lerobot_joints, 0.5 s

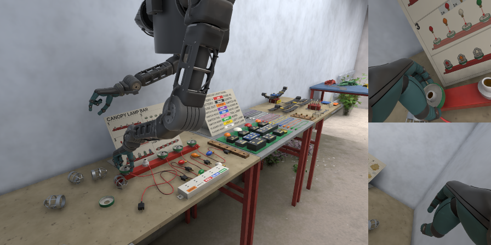R joints -60 23 7 135 -4 -3 22, 318 -273 327, 57 10 -81, 80 15 58, 16, tips 15 25 125, 15 69 126, 7 44 74, -10 40 66. L joints 14 3 -86 70 -8 -36 40, 235 -171 57, -1 -1 -100, -57 82 0, 52, tips 15 -12 125, 24 -78 125, 6 -78 126, -11 -43 56. Torso joints 669. Base. Camera 395 772 588, -43 -84 -32, -89 46 -2
{"right_j1.pos": -59.6, "right_j2.pos": 22.6, "right_j3.pos": 7.4, "right_j4.pos": 134.7, "right_j5.pos": -3.6, "right_j6.pos": -2.5, "right_j7.pos": 21.7, "right_grip.pos": 17, "right_thumb_x.pos": 14.9, "right_thumb_y.pos": 24.9, "right_thumb_z.pos": 124.6, "right_index_x.pos": 15.0, "right_index_y.pos": 68.7, "right_index_z.pos": 125.6, "right_middle_x.pos": 6.7, "right_middle_y.pos": 43.6, "right_middle_z.pos": 73.9, "right_ring_x.pos": -10.0, "right_ring_y.pos": 40.3, "right_ring_z.pos": 66.2, "left_j1.pos": 14.4, "left_j2.pos": 3.0, "left_j3.pos": -85.5, "left_j4.pos": 69.6, "left_j5.pos": -8.5, "left_j6.pos": -36.3, "left_j7.pos": 40.0, "left_grip.pos": 54, "left_thumb_x.pos": 15.1, "left_thumb_y.pos": -11.6, "left_thumb_z.pos": 124.5, "left_index_x.pos": 24.2, "left_index_y.pos": -78.4, "left_index_z.pos": 125.5, "left_middle_x.pos": 5.9, "left_middle_y.pos": -78.5, "left_middle_z.pos": 125.6, "left_ring_x.pos": -10.8, "left_ring_y.pos": -42.9, "left_ring_z.pos": 55.8, "t1.pos": 669.2, "forward.pos": 0.0, "left.pos": 0.0, "turn_left.pos": 0.0}

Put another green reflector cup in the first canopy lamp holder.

{"right_j1.pos": -59.6, "right_j2.pos": 22.6, "right_j3.pos": 7.4, "right_j4.pos": 134.7, "right_j5.pos": -3.6, "right_j6.pos": -2.5, "right_j7.pos": 21.7, "right_grip.pos": 17, "right_thumb_x.pos": 14.9, "right_thumb_y.pos": 24.5, "right_thumb_z.pos": 124.3, "right_index_x.pos": 15.0, "right_index_y.pos": 68.4, "right_index_z.pos": 125.1, "right_middle_x.pos": 6.6, "right_middle_y.pos": 43.6, "right_middle_z.pos": 73.7, "right_ring_x.pos": -10.0, "right_ring_y.pos": 40.3, "right_ring_z.pos": 66.3, "left_j1.pos": 14.4, "left_j2.pos": 2.9, "left_j3.pos": -85.5, "left_j4.pos": 69.2, "left_j5.pos": -8.6, "left_j6.pos": -36.1, "left_j7.pos": 40.0, "left_grip.pos": 56, "left_thumb_x.pos": 15.2, "left_thumb_y.pos": -9.4, "left_thumb_z.pos": 124.5, "left_index_x.pos": 24.2, "left_index_y.pos": -80.5, "left_index_z.pos": 125.5, "left_middle_x.pos": 5.9, "left_middle_y.pos": -80.5, "left_middle_z.pos": 125.7, "left_ring_x.pos": -10.8, "left_ring_y.pos": -42.9, "left_ring_z.pos": 55.7, "t1.pos": 669.2, "forward.pos": 0.0, "left.pos": 0.0, "turn_left.pos": 0.0}
